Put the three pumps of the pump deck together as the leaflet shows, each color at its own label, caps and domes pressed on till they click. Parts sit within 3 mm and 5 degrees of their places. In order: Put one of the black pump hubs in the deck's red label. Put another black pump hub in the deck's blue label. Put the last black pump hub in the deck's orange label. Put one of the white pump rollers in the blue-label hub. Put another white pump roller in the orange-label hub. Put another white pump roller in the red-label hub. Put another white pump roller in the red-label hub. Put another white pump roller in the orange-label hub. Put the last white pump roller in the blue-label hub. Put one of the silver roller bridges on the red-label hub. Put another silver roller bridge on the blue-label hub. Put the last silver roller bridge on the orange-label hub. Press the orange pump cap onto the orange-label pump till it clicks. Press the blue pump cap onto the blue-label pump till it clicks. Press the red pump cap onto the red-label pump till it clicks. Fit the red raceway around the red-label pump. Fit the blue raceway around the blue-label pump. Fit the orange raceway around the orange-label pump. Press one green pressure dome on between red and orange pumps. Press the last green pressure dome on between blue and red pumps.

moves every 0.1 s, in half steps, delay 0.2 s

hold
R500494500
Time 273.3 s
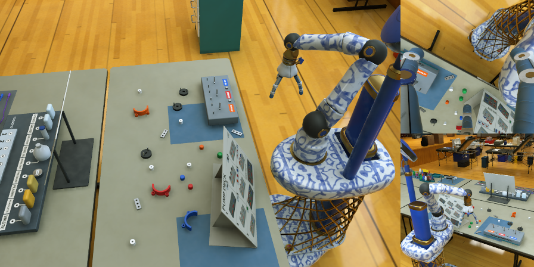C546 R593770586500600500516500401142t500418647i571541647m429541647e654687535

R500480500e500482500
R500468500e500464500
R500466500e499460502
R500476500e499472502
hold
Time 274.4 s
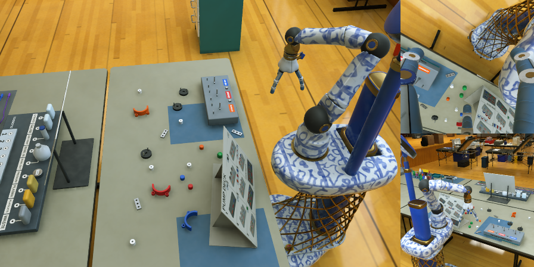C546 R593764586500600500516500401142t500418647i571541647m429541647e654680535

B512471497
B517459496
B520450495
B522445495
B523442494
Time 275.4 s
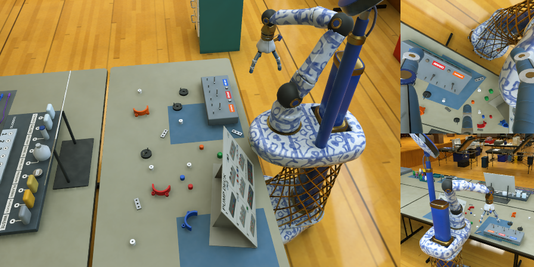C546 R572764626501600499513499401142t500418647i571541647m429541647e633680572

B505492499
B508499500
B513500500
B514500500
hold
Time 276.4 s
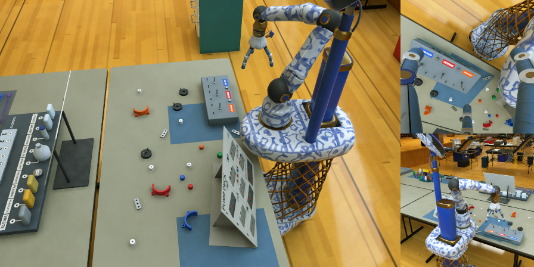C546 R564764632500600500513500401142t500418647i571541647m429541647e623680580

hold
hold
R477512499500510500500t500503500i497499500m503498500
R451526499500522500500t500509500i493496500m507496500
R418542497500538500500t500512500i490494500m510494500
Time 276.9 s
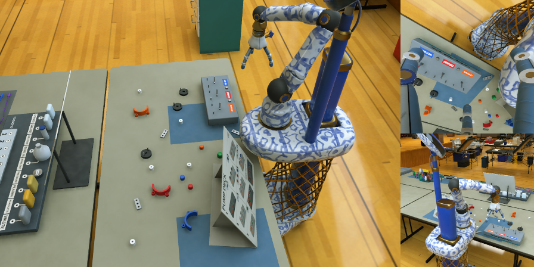C546 R563764632500600500510500400142t500419647i570540647m430540647e621680581

R398552495500552500500t500510500i491494500m509495500
R391556495500562500500t500507500i491495500m509495500
R391554495502566501500t500505500i491495500m509495500
R397550497501568503500t500505500i491495500m509495500
R402548496501568503500t500506500i491495500m509495500
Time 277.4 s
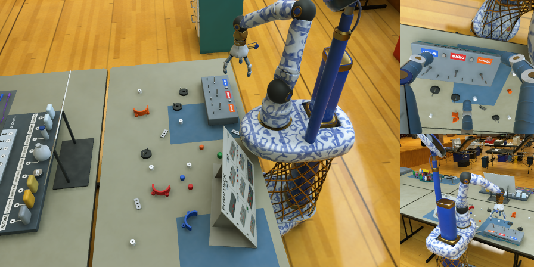C546 R541776631502600499469499405115t500433647i557533647m444533647e598673587

R407548496502568501500t500507500i491495500m509495500
R407548496502568501500t500508500i497498500m503498500
R410546496502570501500t500508500i496498500m503498500
R410546496502570501500t500501500i499500500m501499500e433540552
R410546496502568501500t500499500i493496499m507496499e440550559
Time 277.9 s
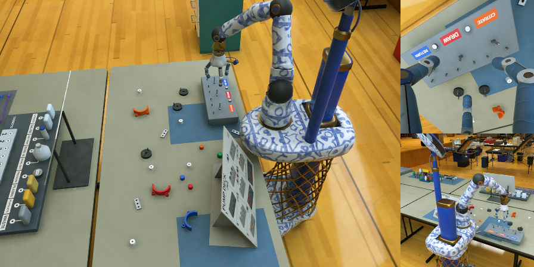C546 R516789630501600499420500440091t500444647i545526647m455526647e579679603

R408548495501568503500t500499500i499499500m501499500e442560560
R407550496501568503500t500504500e438568555
R405550495502570501500i502501500m498501500e433572547
R400554496502570501500t500504500e426578540
R395556496502568501500t500504499i494496499m507496499e420584531
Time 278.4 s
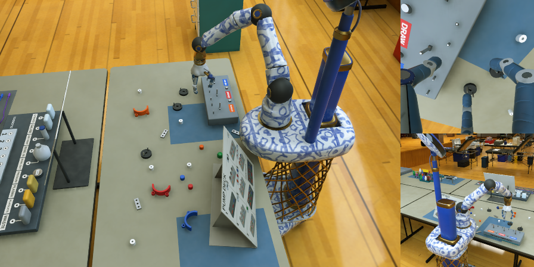C546 R490803628501600499400501504085t500448647i543525647m457525647e558697620

R391558495502566501500t500501500i501500500m500501500e416592522
R393560495502560501500i501501500m499501500e417594510
R424556496501546503500i503502500
R458550499502530504500
R483530501503514502500
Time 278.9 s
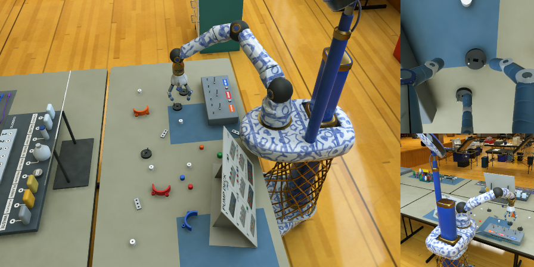C546 R465816627501600499415502552083t500450647i542524647m458525647e540716624

R494510501502504501500m499500500
hold
hold
hold
R500520500t500503499i497499500m503499500
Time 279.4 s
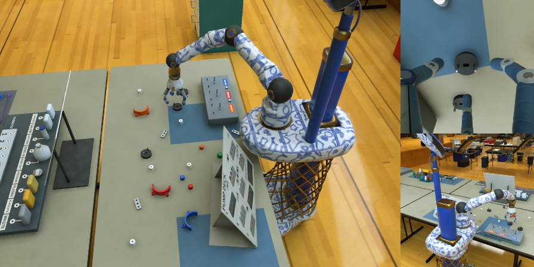C546 R462821627500600500420500560084t500450647i543525646m457525647e534722624

R503540499t500508499i493496500m507496500
R503544499500502500500t500512500i490494500m510494500
R503538499t500512500i490494500m510494500
R502530501t500512500i490494500m510494500
R502524501t500502500i498499500m502499500
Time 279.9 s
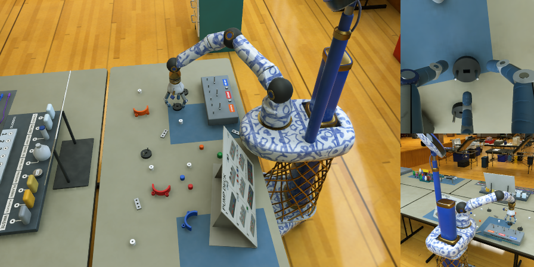C546 R462830627500600500421500561062t500461647i534520647m466520647e533726624

R500516500t500506499i492495498m508495498
R500510500t500500501i497498500m504498500
Rt500503499i496498499m504498499
Rt500508497i491495497m509495497
Rt500513495i484491494m515491494
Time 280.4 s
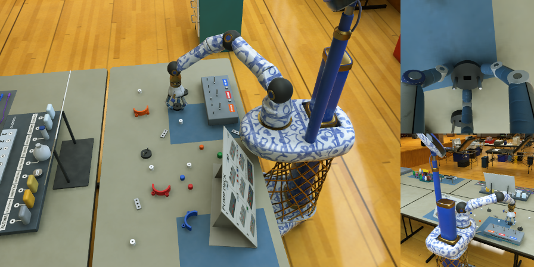C546 R462834627500600500421500561049t500467646i529516646m472516646e532729625

Rt500513496m516491494
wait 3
R500496500500498500500
R504480501500488500500
R512460500500476500500
R533446505500462500500
R554446509500448500500
R569452512500440500500
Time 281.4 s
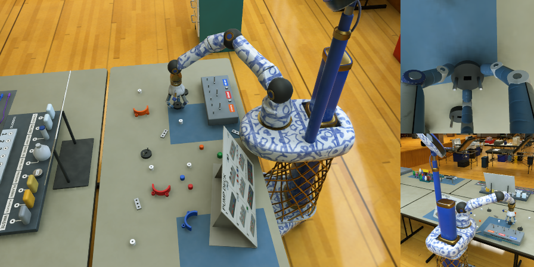C546 R464828627500600500414500551048t500468646i528516646m473516646e537724626

R572462511500436500500
R570468510500436500500
R567468511499436497500
R566470509499436497500
R564470511501434498500
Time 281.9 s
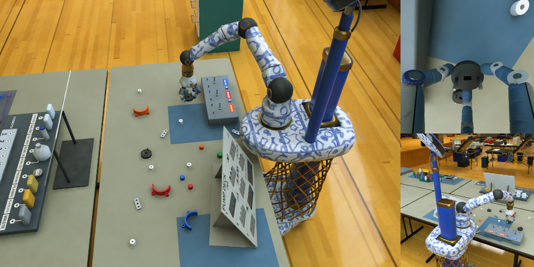C546 R480818630499600501400499503048t500468646i528516646m473516646e552715630

R567470511500436500500
R567468511498436499500
R567468511499436497500
R570468510501438498500
R574466510501438498500
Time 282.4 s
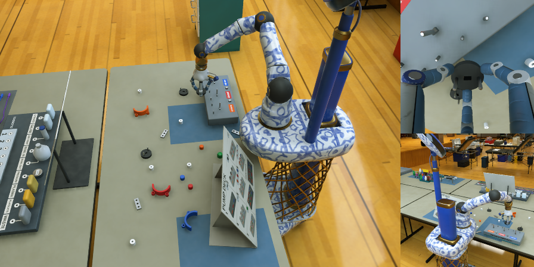C546 R497810633499600500415499447048t500468646i528516646m473516646e571709633

R576470512499442497500
R558494510498456499500
R536516507498470499500
R515516503499484497500
R504506501
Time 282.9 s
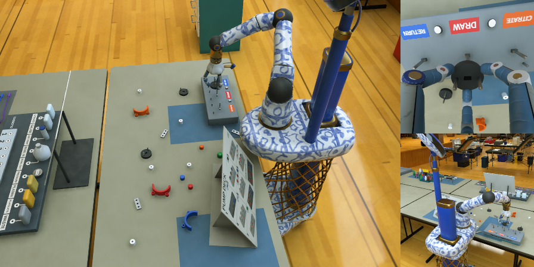C546 R516804636499600500455500410048t500468646i528516646m473516646e591707632

hold
hold
R498506499500502500500
R498512496498504499500
R498514496
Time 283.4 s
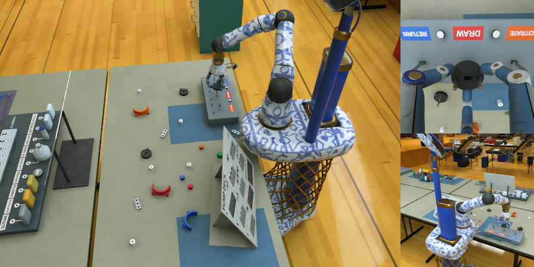C546 R517805636500600500459500409048t500468646i528516646m473516646e591708632

R498516499
R498522499
R500530500
R500534500
R500532500
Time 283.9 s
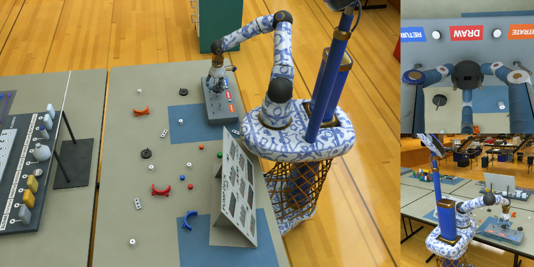C546 R517811635501600499458499409048t500468646i528516646m473516646e589711634

R500526500
R500520500
R500520500
R500520500
R500512500
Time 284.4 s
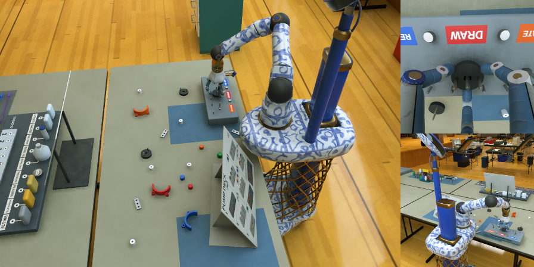C546 R517817635501600499458499409048t500468646i528516646m473516646e588714636

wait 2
Rt500509497i488493496m512494496
R500500500t500503499i496497499m504498499
Rt500499500i501500500m499500500
Rt500499500i501501500m499501500
Rt500498500i501501500m499501500
Rt500498500i502501500m498501500
Rt500494500i505503500m494503500
Rt500493500i506504500m491505500
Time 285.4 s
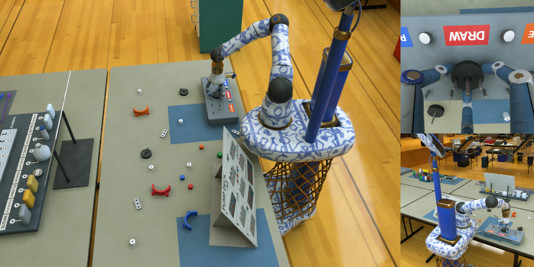C546 R517820635501600499458500409053t500466646i530517646m471517646e587715637

Rt500494501m491506501
Rm492505501
R500498500t500492501i507504501m489507501
R500488500500506500500t500490500i507504501m488507500
R497470501500518500500t500493499
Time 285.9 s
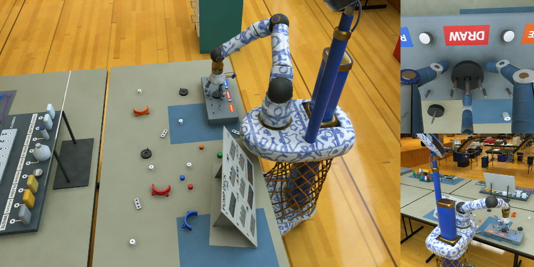C546 R517820635501600499458500409074t500456647i538522646m459524647e587715637

R488450504500534500500t500498500m499500500
R472438513500550500500m504498500
R457446522498562499500m505497500
R444470528498566499500
R437494530500566500500
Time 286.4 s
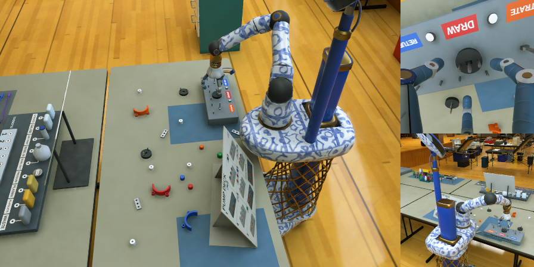C546 R512808638500600499429500430085t500450647i543525647m455526647e584708633

R437510530500568500500
R440518530500568500500
R443520529502568501500
R443520529502568501500
R443520529502566501500
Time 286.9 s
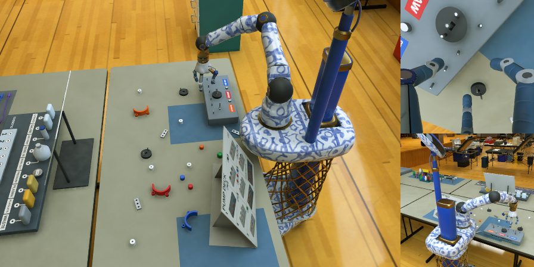C546 R496810646501600499401501485084t500450647i543525647m456525646e568712634

R440522530502566501500
R437524530502568501500
R436524532502566501500
R432526534502566501500
R440532530503558499500
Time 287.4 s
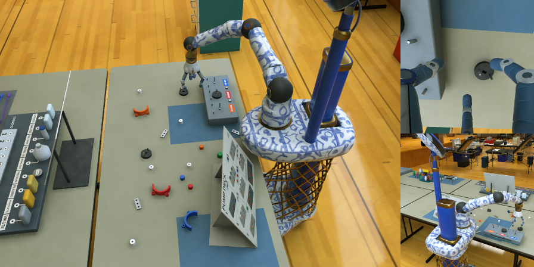C546 R479816654500600499410501545084t500450647i543525647m456525646e552721633

R458538520503544499500
R478532512502528501500
R494518506
hold
hold
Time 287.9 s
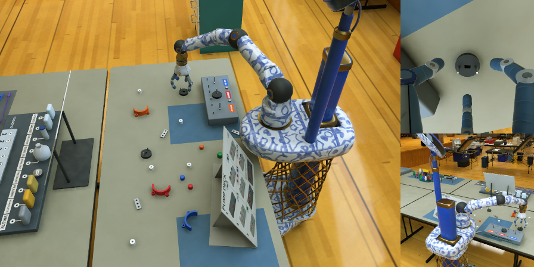C546 R470823658501600499431501573084t500450647i543525647m456525646e541731631

hold
R500516500t500505500i496497500m504497500
R500532500t500510500i491494500m509495500
R500536500t500512500i490494500m510494500
R500532500t500512500i489494500m510494500
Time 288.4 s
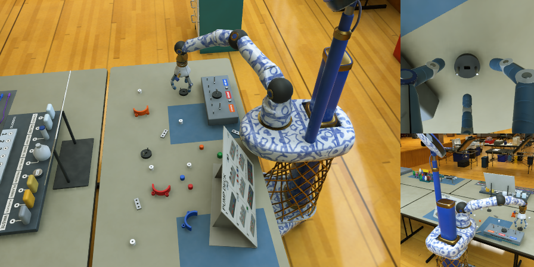C546 R470825658500600500431500572079t500453647i541524647m458524646e541732631

R500526500i490495500m510494500
R500520500t500506500i495497500m504498500
R500514500t500504500i496498500m504498500
R500510500t500505499i495497499m504498499
Rt500508497i491494496m508495497
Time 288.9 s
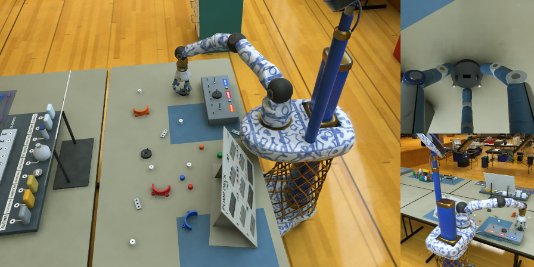C546 R470832658500600500431500572050t500467647i528516647m471517647e539736632

Rt500509497i489494496m509495497
Rt500509497i489493496m510494497
Rt500510497i488493496m511494497
Rt500511497i487492495m512493496
Ri486491495m513493496
Rt500513496i485491494m514492495
R502500501500498500500i484490494m515491495
R502484501500486500500t500514495i483490493m516491494
R507464500500472500500
R519444500502456501500
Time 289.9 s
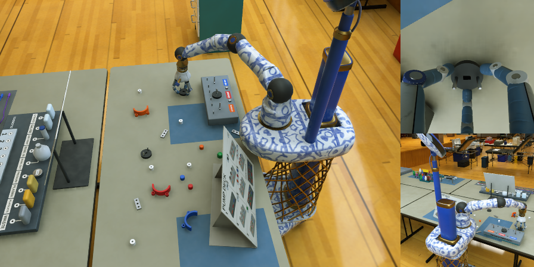C546 R470833659500600500431500572048t500468647i527516646m472516646e539737632

R532436502502442501500
R543444504500434500500
R550456504498432499500e551462510
R555466503499430497500
R557470504501430498500
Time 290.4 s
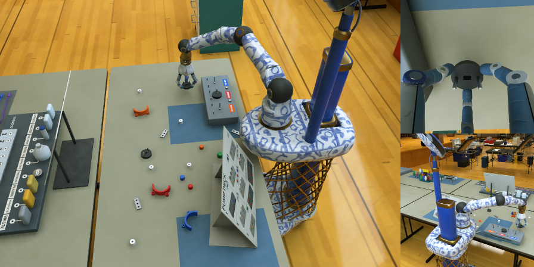C546 R476820659499600501407499537048t500468646i527516646m472516646e548728634

R557472504500432500500
R557474504498432499500
R556474506499432497500
R554474505501430498500
R557472504500430500500
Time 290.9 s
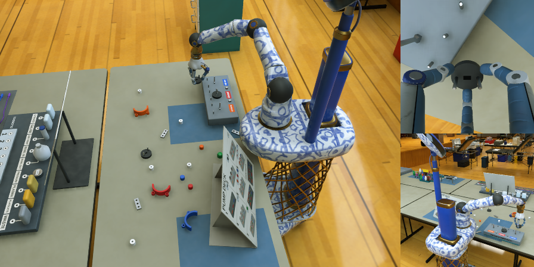C546 R491812660500600500403500475048t500468646i527516646m472516646e563720637

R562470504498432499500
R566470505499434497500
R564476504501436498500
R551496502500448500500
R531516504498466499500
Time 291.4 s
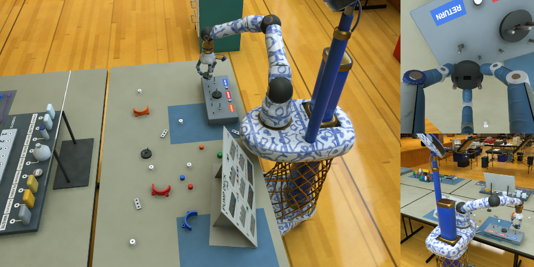C546 R508804662500600501441501419048t500468646i527516646m472516646e583715637

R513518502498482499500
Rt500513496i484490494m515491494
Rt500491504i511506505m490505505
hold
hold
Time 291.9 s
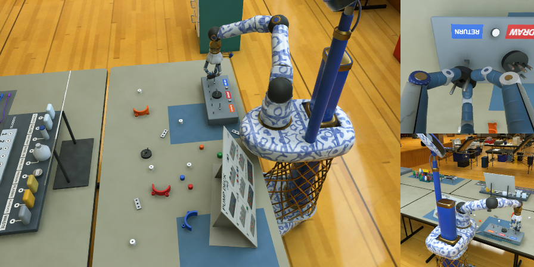C546 R514806662500600500461500408016t500481642i512507640m487508641e587717637

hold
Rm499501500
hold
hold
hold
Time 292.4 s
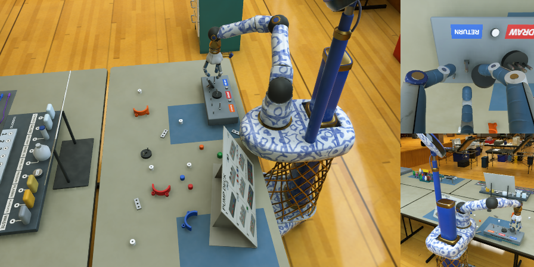C546 R514806662500600500460500408043t500470647i525515646m474515647e587717637

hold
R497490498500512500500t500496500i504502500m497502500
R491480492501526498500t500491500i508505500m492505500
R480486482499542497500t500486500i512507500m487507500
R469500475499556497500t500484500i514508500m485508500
